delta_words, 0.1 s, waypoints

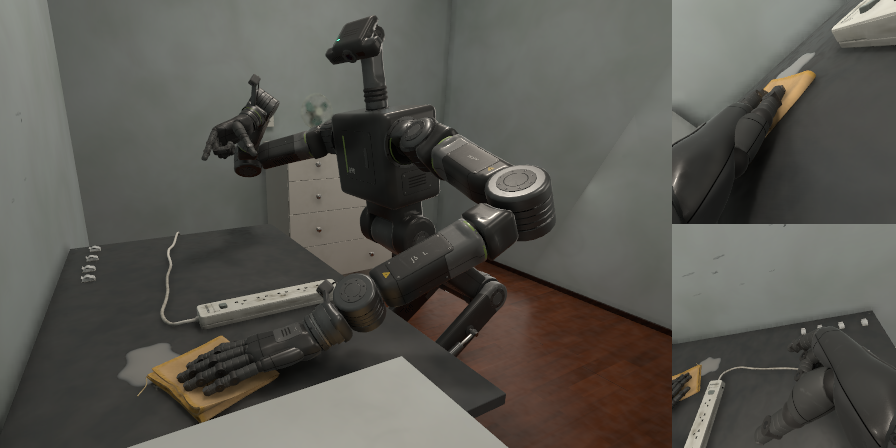R -266 94 997, 21 65 -73, -97 7 -21, 72, tips 15 -12 123, 15 106 124, 6 43 74, -10 40 66, -21 39 60. L -133 416 520, -38 92 -12, 88 40 27, 29, tips 56 -104 74, 27 -143 97, 4 -153 102, -18 -145 98, -40 -123 85. Camera 1118, 0 26 96, 100 0 0

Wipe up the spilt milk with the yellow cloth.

R left 1 down 1 close 1t500500500i501500500m500500501r500500500l500500500 L left 10 down 9 away 4 tipaway 1 ccw 1 tipright 2 close 14t499500500i501501502m501506506r500502503l500500500
